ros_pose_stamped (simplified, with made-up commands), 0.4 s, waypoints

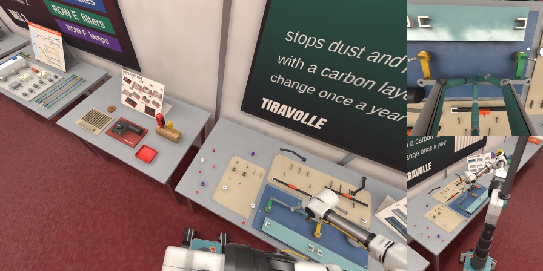R 328 -493 72, 3 2 -100, 77 64 4, 2, tips 0 -4 198, 4 2 199, -12 7 198. Base. Camera 45 -3 1179, 55 8 -83, 13 -99 -1
pose: {position: {x: 0.3277, y: -0.4931, z: 0.0721}, orientation: {x: 0.427, y: 0.904, z: 0.015, w: 0.012}}
gripper: {position: 0.0023}
thumb: {thumb_x: 0.0000, thumb_y: -0.0036, thumb_z: 0.1975}
index: {index_x: 0.0041, index_y: 0.0020, index_z: 0.1987}
middle: {middle_x: -0.0125, middle_y: 0.0074, middle_z: 0.1983}
base: {forward: 0.0000, left: 0.0000, turn_left: 0.000}

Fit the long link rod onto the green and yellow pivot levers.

pose: {position: {x: 0.3256, y: -0.4938, z: 0.0701}, orientation: {x: 0.427, y: 0.904, z: 0.018, w: 0.012}}
gripper: {position: 0.0235}
thumb: {thumb_x: 0.0000, thumb_y: 0.0144, thumb_z: 0.1896}
index: {index_x: -0.0217, index_y: -0.0122, index_z: 0.1841}
middle: {middle_x: 0.0130, middle_y: -0.0072, middle_z: 0.1866}
base: {forward: -0.0001, left: 0.0000, turn_left: 0.000}
